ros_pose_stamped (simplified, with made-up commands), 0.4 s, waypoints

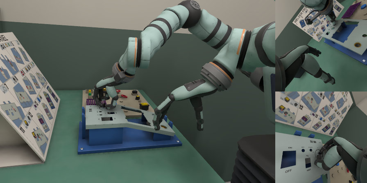R 669 -128 60, 1 0 -100, 78 -63 0, 4, tips 15 26 90, 15 49 92, 6 38 53. L 503 57 97, 4 0 -100, -100 7 -4, 81, tips 13 10 103, 17 -88 105, 3 -88 105. Base. Camera 661 447 294, -15 -94 -29, -99 13 7
right_pose: {position: {x: 0.6690, y: -0.1281, z: 0.0598}, orientation: {x: -0.903, y: -0.429, z: -0.004, w: 0.000}}
right_gripper: {position: 0.0044}
right_thumb: {thumb_x: 0.0150, thumb_y: 0.0264, thumb_z: 0.0900}
right_index: {index_x: 0.0151, index_y: 0.0492, index_z: 0.0922}
right_middle: {middle_x: 0.0056, middle_y: 0.0376, middle_z: 0.0534}
left_pose: {position: {x: 0.5034, y: 0.0573, z: 0.0969}, orientation: {x: -0.680, y: 0.733, z: -0.014, w: 0.013}}
left_gripper: {position: 0.0806}
left_thumb: {thumb_x: 0.0128, thumb_y: 0.0096, thumb_z: 0.1032}
left_index: {index_x: 0.0172, index_y: -0.0881, index_z: 0.1046}
left_middle: {middle_x: 0.0032, middle_y: -0.0882, middle_z: 0.1051}
base: {forward: 0.0000, left: 0.0000, turn_left: 0.000}

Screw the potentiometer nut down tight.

right_pose: {position: {x: 0.6716, y: -0.1267, z: 0.0584}, orientation: {x: -0.663, y: -0.748, z: -0.001, w: -0.001}}
right_gripper: {position: 0.0106}
right_thumb: {thumb_x: 0.0150, thumb_y: 0.0225, thumb_z: 0.0899}
right_index: {index_x: 0.0152, index_y: 0.0527, index_z: 0.0918}
right_middle: {middle_x: 0.0056, middle_y: 0.0377, middle_z: 0.0534}
left_pose: {position: {x: 0.5037, y: 0.0569, z: 0.0967}, orientation: {x: -0.680, y: 0.733, z: -0.014, w: 0.013}}
left_thumb: {thumb_x: 0.0126, thumb_y: 0.0104, thumb_z: 0.1031}
left_index: {index_x: 0.0173, index_y: -0.0881, index_z: 0.1046}
left_middle: {middle_x: 0.0033, middle_y: -0.0883, middle_z: 0.1049}
